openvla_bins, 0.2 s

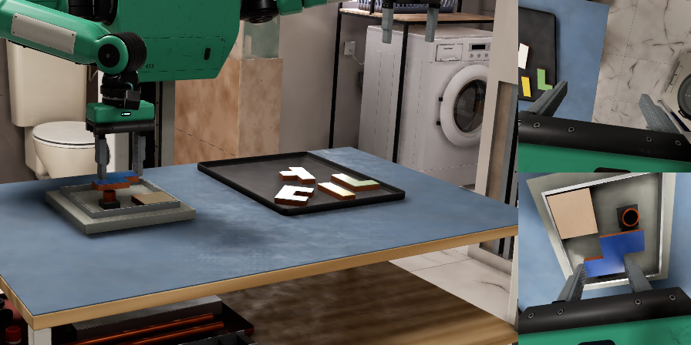R -247 -4 1535, -4 97 25, -85 10 -51, 58. L 325 -295 1877, -4 96 26, 86 -10 50, 110. Camera 476, 4 -96 -26

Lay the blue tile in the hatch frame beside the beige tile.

128 132 129 128 128 128 111 128 128 128 128 128 128 255
